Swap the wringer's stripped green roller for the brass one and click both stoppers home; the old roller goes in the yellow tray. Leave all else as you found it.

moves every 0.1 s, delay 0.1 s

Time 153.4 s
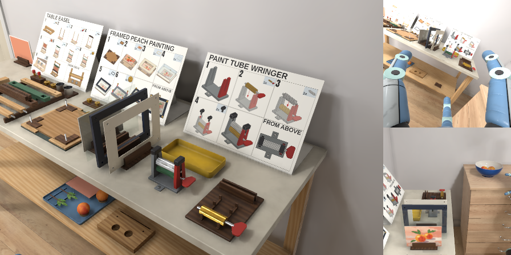C531 R421631345538507592591515461142t500418647i571541647m429541647e409540292

hold
B505499500
B516497500
B531494499
B544491499
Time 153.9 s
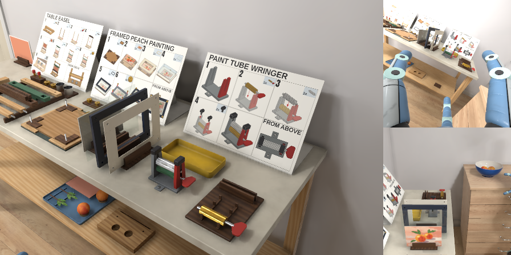C531 R425631347538507592591515461142t500418647i571541647m429541647e412540293

B552490499
B555489499
B552490499
B544492499
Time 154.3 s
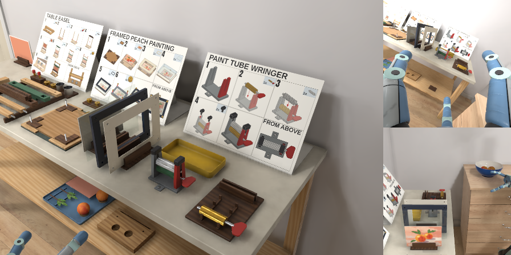C531 R446631359538507592591515461142t500418647i571541647m429541647e431540304

B532494500
B517496500
hold
hold
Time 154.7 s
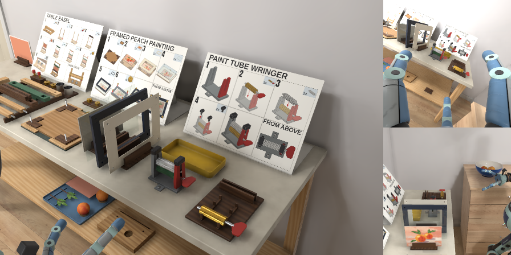C531 R458631365538508592591515461142t500418647i571541647m429541647e444540311

hold
hold
hold
hold
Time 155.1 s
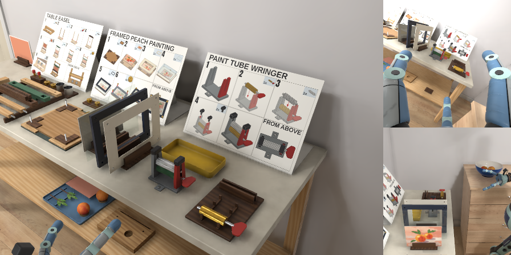C531 R456631364539507592591515461142t500418647i571541647m429541647e444540310

hold
R501498503499497501500t500505500i495497500m505497500
R502496507498493502500t500512500i490494500m510494500
R503494512496490504500t500511500i490494500m510494500
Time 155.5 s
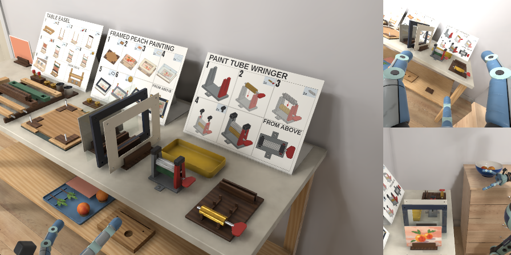C531 R457630364537508593591515462142t500419647i569540647m431540647e444539312

R504493514495487504500t500509499i491495499m509495499
R505492516494485505500t500506500i491495500m509495500
R505491517493485505500t500505500i490495500m510495500
R505491518492485504500t500506500i490494500m510494500
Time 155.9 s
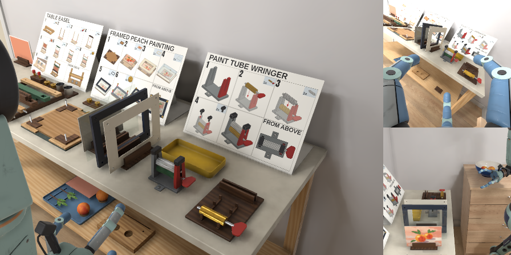C531 R458627371515518597596520481112t500434647i555532647m445532647e445531324

R505491519491485504500t500507500i490494500m510494500
R505491519491485504500t500508500i490494500m510494500
R505492519491485503500t500508500i490494500m510494500
R505492520490485502500t500508500i490494500m510494500
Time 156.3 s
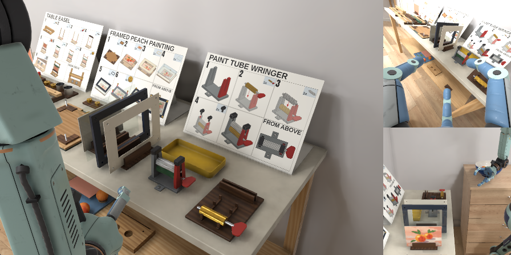C531 R459624380491532594597524501088t500443647i543525647m457525647e444522339

R506492520490486502500t500509500i490494500m510494500
R506492520489486501500t500509500i489494500m511494500
R505493521489486500500t500511500i489494500m511494500
R505493521489486499500t500512500i490495500m510495500
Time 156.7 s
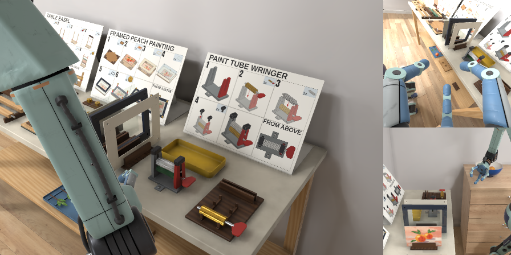C531 R461621387472544585595528516065t500452647i532518647m468518647e441517353

R505493521488487498500t500512500i495497500m505497500
R505493522488487497500t500512500i497498500m503498500
R505494523488487496500t500504499i495497498m505497498
R504494523489488495500t500514495i481489491m520489491
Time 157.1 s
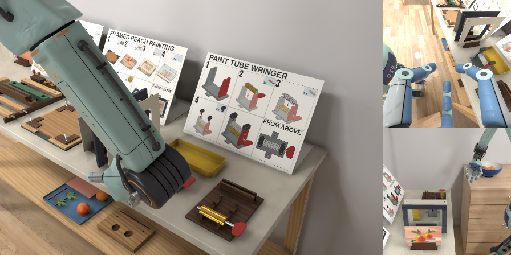C531 R463618397456561566590529533040t500469647i523513647m477513647e436513364

R504495522489489494500t500504499i495497498m505497498
R505495523488489493500t500513496i487492494m513492494
R505496524489489492500t500498503i511506505m489506505
R504496524490489490500
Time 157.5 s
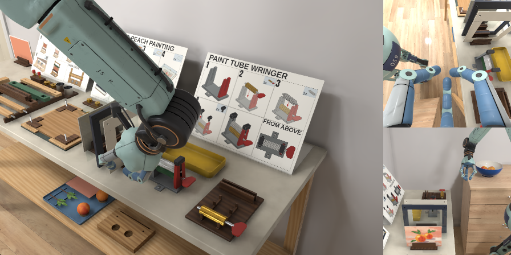C531 R465616407453576545586528543013t500480643i510506642m490506642e431510372

R504496524490489489500
R504496524491490488500i505503501m495503501
R504497525493491487500t500499500
R504498524494491486500
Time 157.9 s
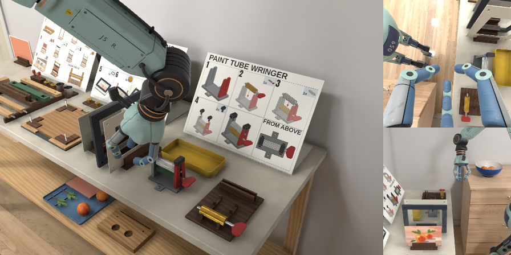C531 R467615417461588526582520553035t500474647i522513647m478513647e425508379

R504499524495491485500
R504499525496492484500
R503499525498492484500
R503500524500492484500
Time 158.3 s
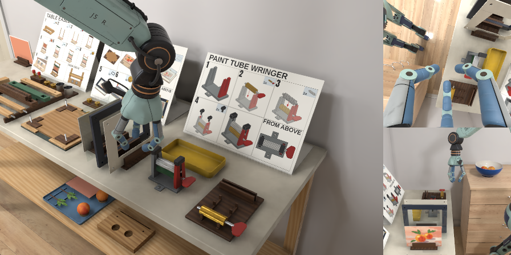C531 R469615428480597516577506563036t500474647i523513647m478513647e419506383

R504501524501492483500
R504502524503493483500
R503503524504493484500
R503502522505493485500
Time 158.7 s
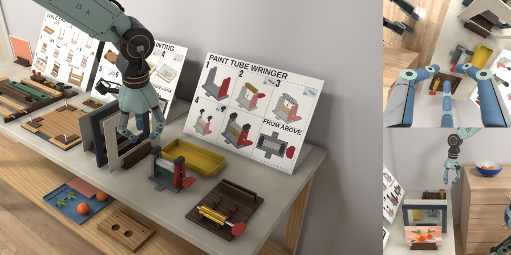C531 R472616439502599517568486572036t500474647i523513647m478513647e413505384

R503502520506494487500
R502503516506495490500
R502503512505496492500
R501502507504498495500
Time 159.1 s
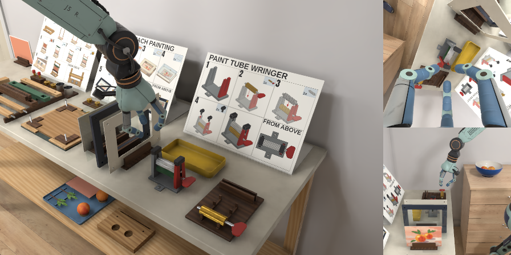C531 R473617447516596525559471575036t500474647i523513647m478513647e411504385

R501500504503499497500
hold
hold
hold
R505505501498500501500
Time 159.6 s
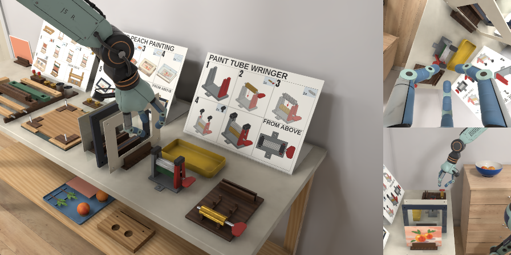C531 R474617449521593529555464575036t500474647i523513647m478513647e410504385

R512510503495500503500
R521516505491500507500
R528521506488500509500
R531524507487500509500
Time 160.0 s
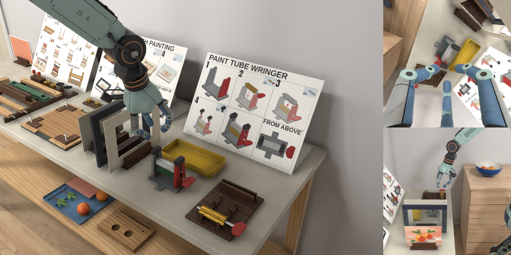C531 R478621450516596522557473578036t500474647i523513647m478513647e417508390

R531524507487500509500
R525526505490500507500
R517528503493500505500
R509523502496500502500
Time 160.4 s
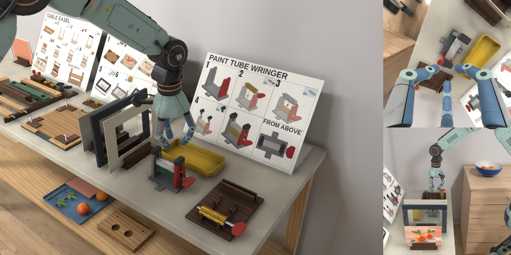C531 R491632452502600504559496581036t500474647i523513647m478513647e433522402

R504516501
R501509500
R500505500500500500500
hold
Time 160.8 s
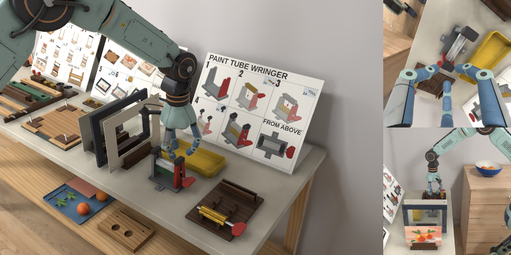C531 R493640453500600500559500581036t500474647i523513647m478513647e437528406

hold
R499500500
hold
hold
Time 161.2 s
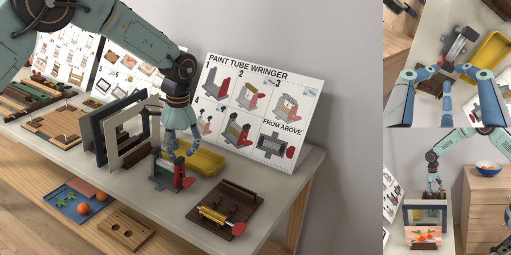C531 R493640453500600500559500581036t500474647i523513647m478513647e437529406

hold
R499507498
R497513497
R498515498500501500500
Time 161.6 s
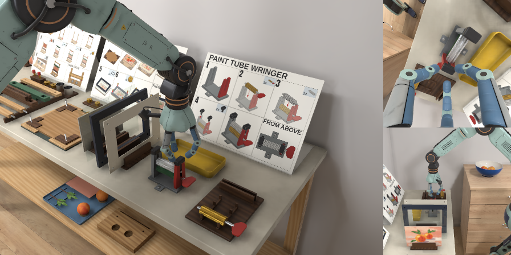C531 R492643452500600500559500581036t500474647i523513647m478513647e438529406

R499513500t500505500i496498500m504498500
R500509500
R500504500t500505500i496498500m504498500
Rt500505500i496497500m504497500
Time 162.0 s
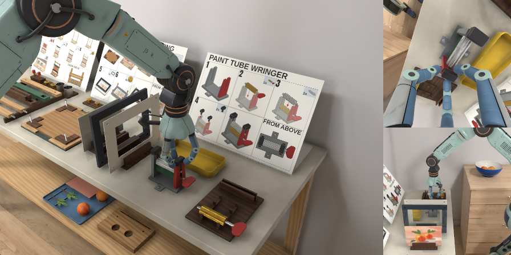C531 R492647452500600500560500580030t500478647i520512647m480512647e439531407

Rt500505500i496497500m504497500
Rt500505500i496497500m504497500
Rt500505500i495498500m505498500
Rt500501500i495498500m501500500
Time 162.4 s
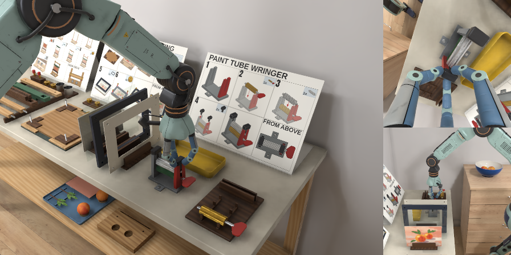C531 R492647452500600500560500580019t500484647i516509647m484509647e439531407

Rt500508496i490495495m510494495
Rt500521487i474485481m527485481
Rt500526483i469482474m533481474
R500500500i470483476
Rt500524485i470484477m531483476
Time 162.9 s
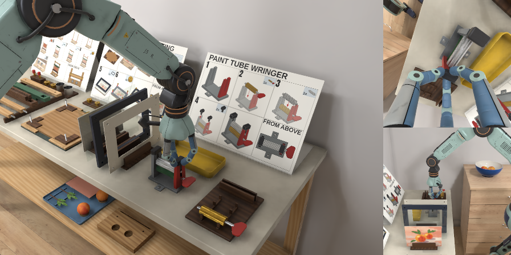C531 R492648452500600500560500580013t500487645i513506646m486507646e439531407

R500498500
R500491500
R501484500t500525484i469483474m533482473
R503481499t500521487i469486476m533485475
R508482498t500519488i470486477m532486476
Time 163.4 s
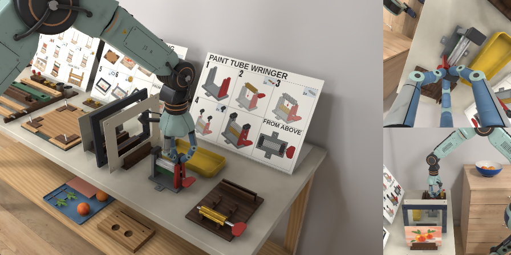C531 R492644452500600500560500580010t500490644i513505645m486506646e438529406

R524489493
R540499488
R549506486501500499500
R551510486t500520487i468486474m534485473
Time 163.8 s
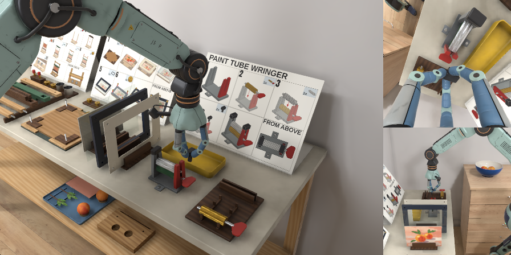C531 R502639449500600500560500580010t500490644i513505645m486506646e442532404

R550514485501500499500t500523484i464484469m537483468
R549517485502500498500t500526481i462483464m540482463
R544519487t500527480i460482462m541481461
R539520489
